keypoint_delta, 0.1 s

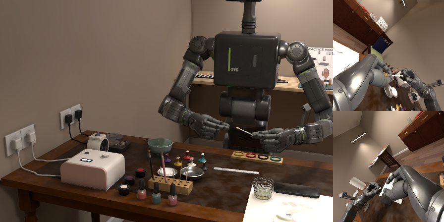R 215 448 1359, 98 14 -16, -16 0 -99, 5, tips 15 33 124, 16 61 125, 6 43 74, -10 40 66, -21 39 59. L 318 471 1333, -96 3 29, 29 0 96, 0, tips 15 -39 124, 16 -55 125, 6 -44 69, -10 -41 62, -21 -40 56. Base. Camera 662, 0 28 96, 100 0 0

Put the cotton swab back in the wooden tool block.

R500500500499500496500500505t500500500i500499500m500500499r500500500l500500500 L499500500t500497499i500503499m500500500r500500500l500500500 B500500500
